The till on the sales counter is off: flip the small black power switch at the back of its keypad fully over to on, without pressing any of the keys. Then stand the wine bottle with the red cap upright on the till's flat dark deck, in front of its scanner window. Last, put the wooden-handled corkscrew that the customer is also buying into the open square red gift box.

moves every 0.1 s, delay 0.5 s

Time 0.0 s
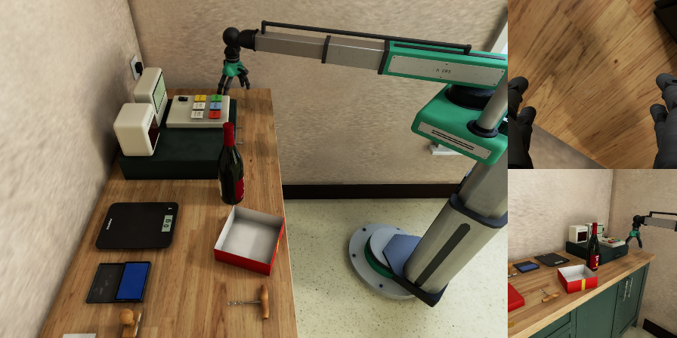C544 R480687565500600500431500427126t518426647i518574647m482574647r482426647e504626558

hold
R500497500
R500490500e500490500
R500482500e500483500
R500477500e500479500
R500475500e500478500
R500478500e500478500
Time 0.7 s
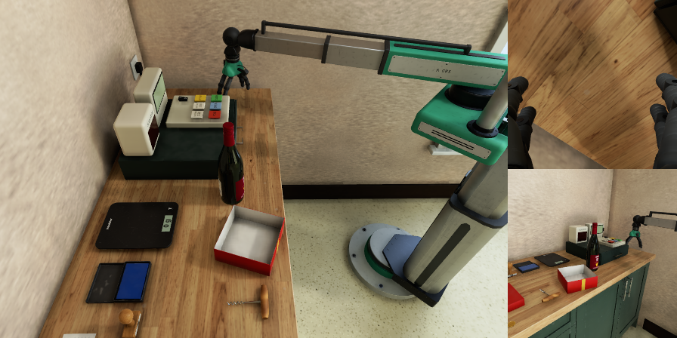C544 R480687565500600500431500427126t518426647i518574647m482574647r482426647e504626558

R500484500e500484500
hold
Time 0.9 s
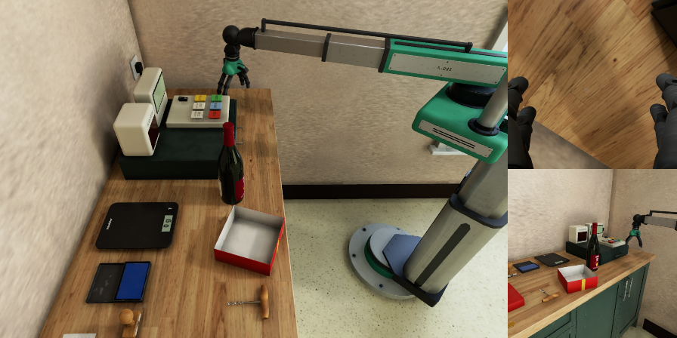C544 R480684565500600500431500427126t518426647i518574647m482574647r482426647e504624558

hold
hold
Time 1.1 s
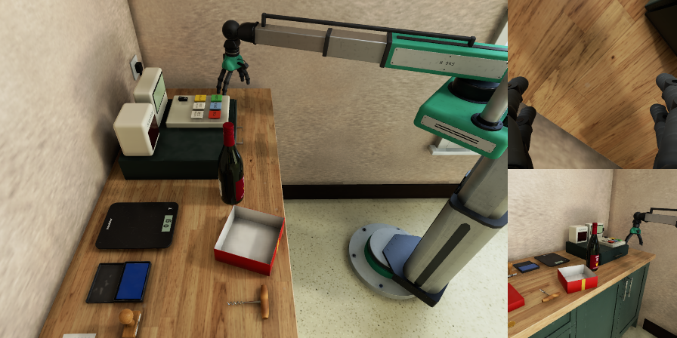C544 R480678565500600500431500427126t518426647i518574647m482574647r482426647e504616558

hold
R501500500500501501500t500501500i500499500m500499500r500501500
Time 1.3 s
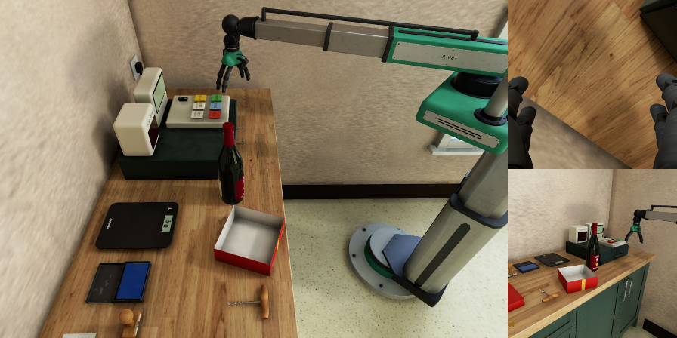C544 R480674565500600500431500427126t518426647i518574647m482574647r482426647e504614558

R503499497501505504500t500509500i500491500m500491500r500509500
R506499494501510507500t500512500i500488500m500488500r500512500
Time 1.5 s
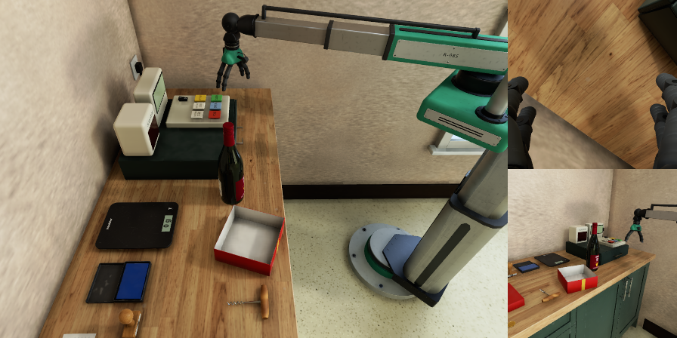C544 R480674565500600500431500427126t518426647i518574647m482574647r482426647e504612558

R510498490501515511500t500511500i500489500m500489500r500511500
R512497488501519515500t500508499i500490499m500490499r500510499
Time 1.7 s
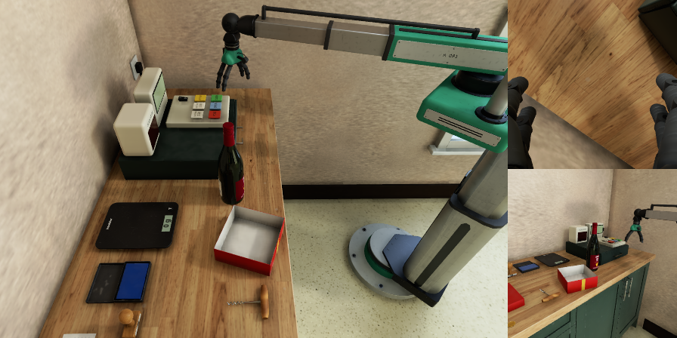C544 R480674565500600500431500427126t518426647i518574647m482574647r482426647e504612558

R513494487500522516500t500506500i500489500m500489500r500511500
R512492486498522517500t500505500i500489500m500489500r500511500
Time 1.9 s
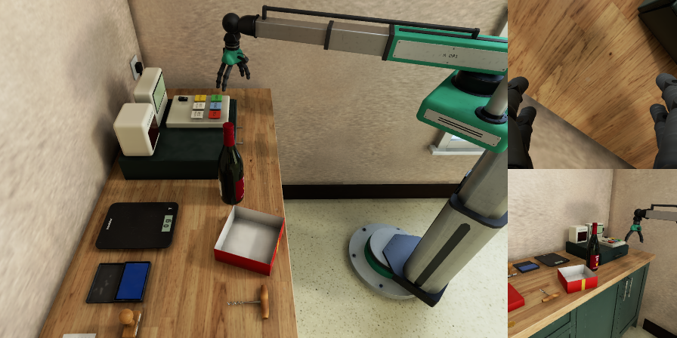C544 R481674565497600501429499430126t518429647i518571647m482571647r482429647e506612558

R510491486496522517500t500506500i500488500m500488500r500512500
R510489486494521517500t500507500i500489500m500489500r500511500
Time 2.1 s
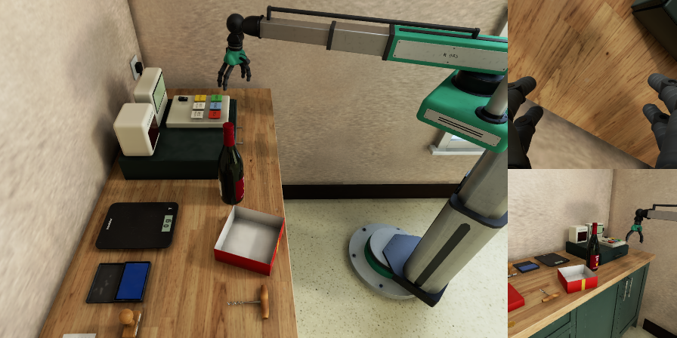C544 R482674564492600502424495435111t518436647i518563647m482563647r482437647e509612556

R508487486493521517500t500508500i500489500m500489500r500511500
R507486486491521517500t500508500i500488500m500488500r500512500
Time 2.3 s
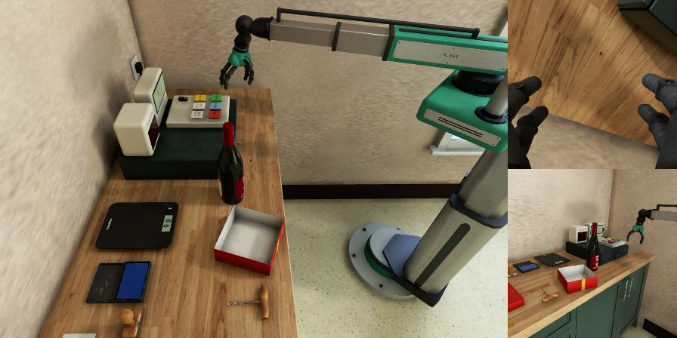C544 R484673561481598504416486448100t518441647i518558647m482558647r482443647e518612553

R506486486489520516500t500509500i500488500m500488500r500512500
R505485486487519515500t500509500i500488500m500488500r500512500
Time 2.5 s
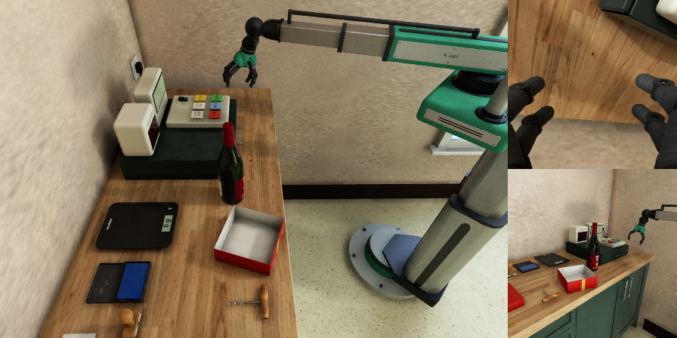C544 R487670557467594507410471467088t518445647i518549647m482549647r482451647e532612546

R502484486486519515500t500510500i500488500m500488500r500512500
R500484485485518514500t500512500i500487500m500487500r500513500
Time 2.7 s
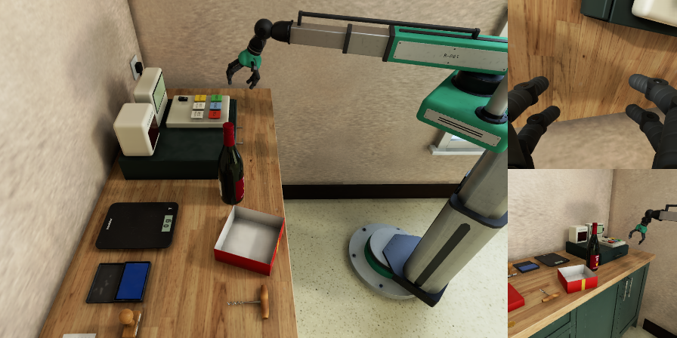C544 R488668555458591508410461479079t518449647i518544647m482544647r482456647e536612545

R498485485483518513500t500512500i500494500m500494500r500506500
R495486485481517512500t500512500i500494500m500494500r500506500
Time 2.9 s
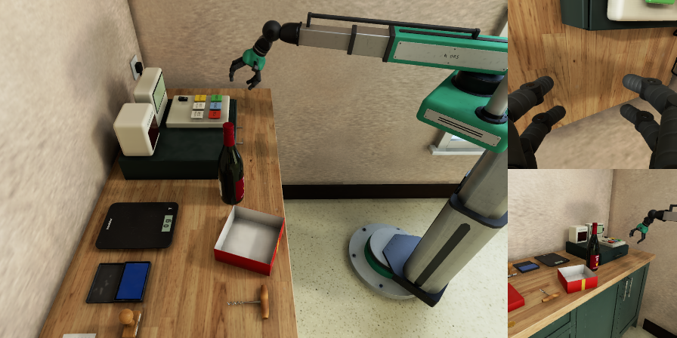C544 R489665551449585509414449497067t518454647i518537647m482537647r482463647e544612541

R492487485480516511500t500509500i500498500m500498500r500502500
R488489485480516509500t500506498i500488496m500488496r500512496
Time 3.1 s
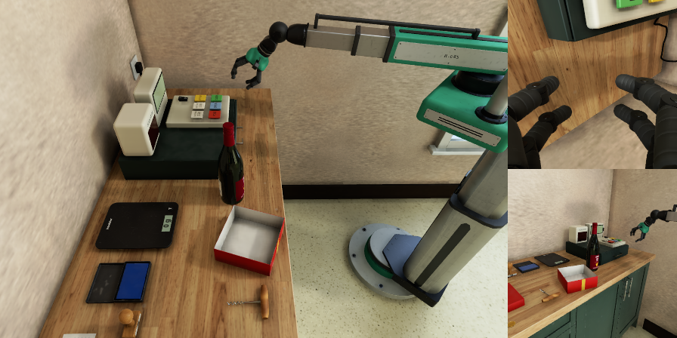C544 R490661548440580509422440515054t518460647i518530647m482530647r482470647e550612538

R483492485479516507500t500503500i500499500m500499500r500501500
R477495484478516505500t500506499i500492498m500492498r500508498
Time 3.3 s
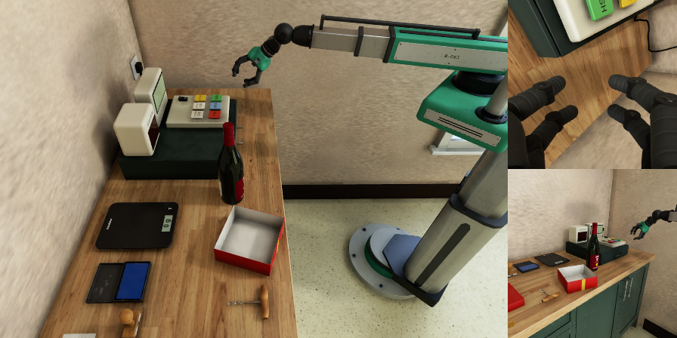C544 R490658545433574508432435533039t518467647i518523647m482523647r482477647e554612535

R472498484477516502500t500512496i500485494m500485494r500515494
R468501484477516500500t500501500i500501500m500501500r500499500
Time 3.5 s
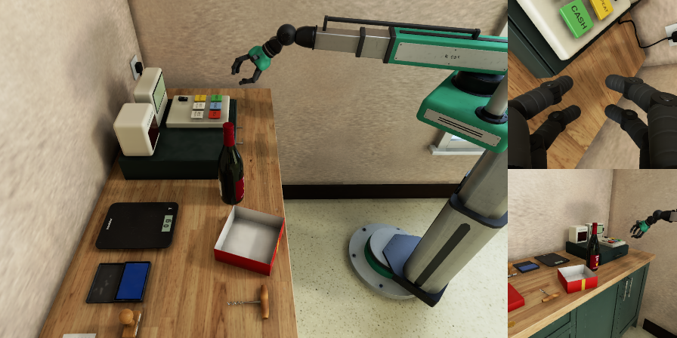C544 R488655542428569507443435551030t518475647i518521647m482521647r482479647e557612533

R464503484477516499500i500509503m500509503r500491503
R461503484477515498500t500494503i500512504m500512504r500488504
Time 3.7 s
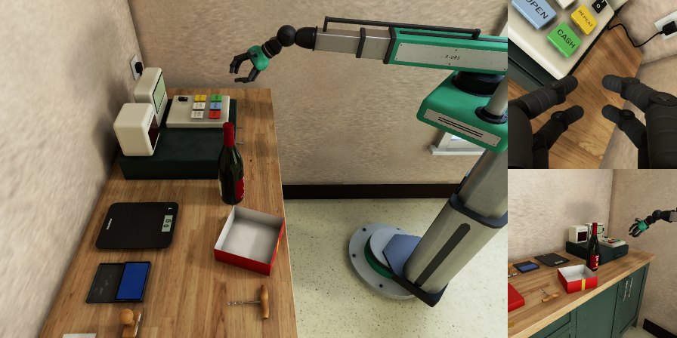C544 R485652538424565505454441567021t518479646i518515645m482515645r482485645e557612531

R456505485479514497500
R453507487483513495500
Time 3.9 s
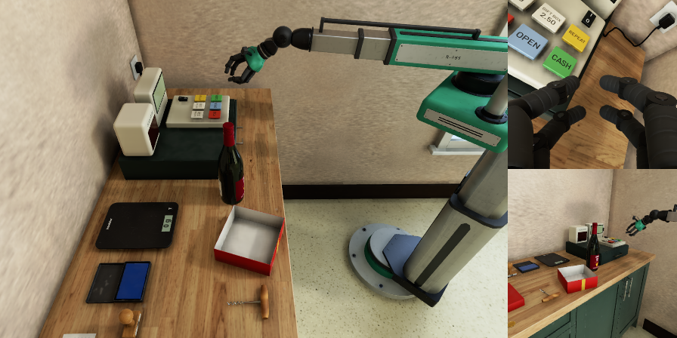C544 R478651534423564503468457584010t518484645i518510644m482510644r482490644e550612528

R458507490489509495500
R469506495495504496500
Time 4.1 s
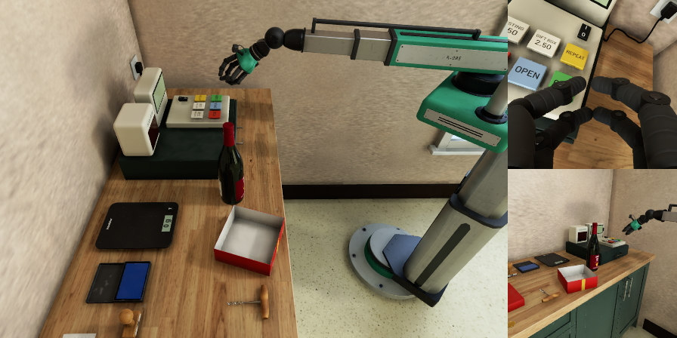C544 R472652531424564502476468592008t518485645i518509644m482510644r482490644e546612527

R485503499498501498500
hold
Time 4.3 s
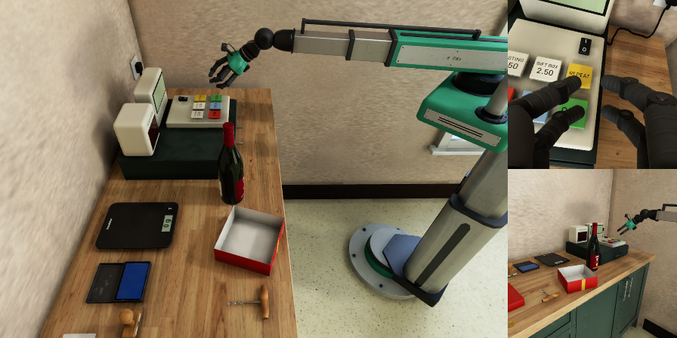C544 R463653528425566499486485598020t518481646i518517646m482518647r482482647e537612525

R501500500500500500500
R500500500
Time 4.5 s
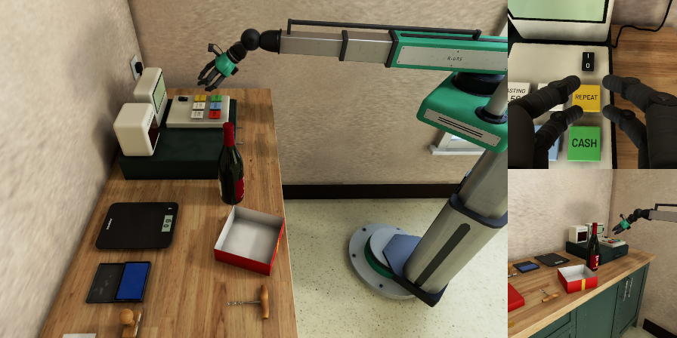C544 R453655525427569498495497600022t518481647i518518646m482519647r482481647e525612523

R498500500t500505500i500496500m500496500r500504500
R493500500i500495500m500495500r500505500
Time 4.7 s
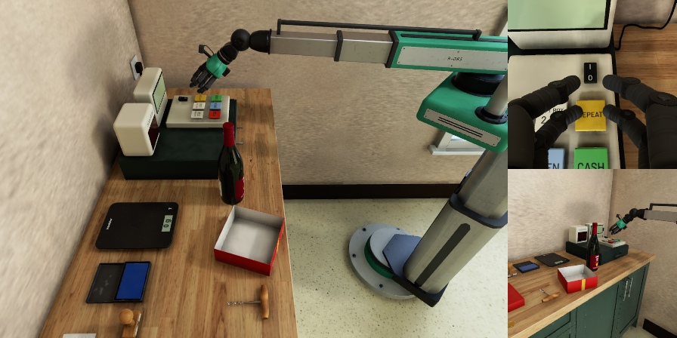C544 R447656524429571498497500600022t518481647i518519646m482519647r482481647e516612522

R486500499t500506500m500495500r500505500
R477501498t500506500i500495500m500495500r500505500
